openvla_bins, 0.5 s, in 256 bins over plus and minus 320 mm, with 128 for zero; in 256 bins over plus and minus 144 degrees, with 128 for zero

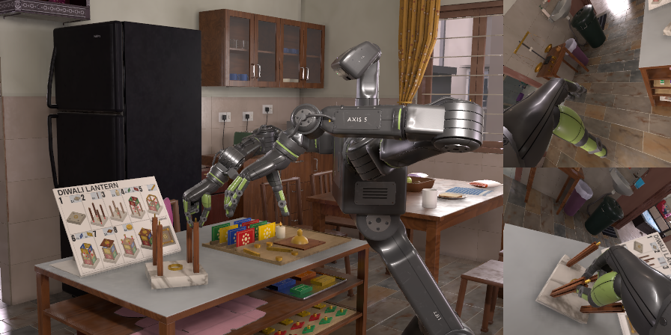R -170 169 1752, -7 99 16, -96 -2 -29, 3, tips 17 33 124, 17 58 126, 7 45 63, -10 43 56, -22 41 51. L 13 93 1253, -1 99 13, 100 2 -3, 96, tips 15 12 123, 21 -106 124, 4 -106 125, -13 -107 122, -28 -104 102. Base. Camera 574, 1 -99 -12

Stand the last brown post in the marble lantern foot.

128 129 128 128 128 128 0 127 128 128 128 130 129 128 128 128 128 128 128 128 128 128 128 128 128 128 128 128 255 128 128 128 128 128 128 128 128 128 128 128 128 128 128 128 128 128 128
